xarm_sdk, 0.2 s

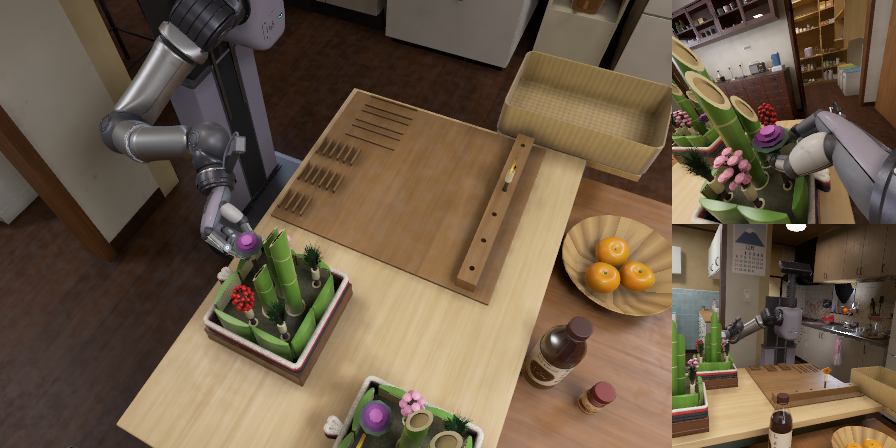R 388 -527 157, 87 -16 -46, -17 -99 2, 3, tips 13 27 104, 13 48 106, 6 38 52, -8 36 47. Base. Camera 733 -823 851, -29 48 -83, 89 46 -4
arm.set_servo_cartesian([387.8, -527.0, 157.3, 177.9, -62.4, -8.0])
arm.set_gripper_position(37)
arm.move_thumb(13.0, 27.1, 103.8)
arm.move_index(13.3, 48.1, 105.5)
arm.move_middle(5.7, 38.2, 52.2)
arm.move_ring(-8.1, 35.6, 47.3)
base.move(0.0, 0.0, 0.0)

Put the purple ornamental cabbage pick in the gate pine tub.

arm.set_servo_cartesian([387.8, -527.1, 149.6, 177.9, -62.3, -8.0])
arm.set_gripper_position(3)
arm.move_thumb(13.8, 34.9, 101.6)
arm.move_index(14.4, 40.9, 102.3)
arm.move_middle(5.7, 38.2, 52.1)
arm.move_ring(-8.1, 35.2, 47.2)
base.move(0.0, -0.1, 0.0)
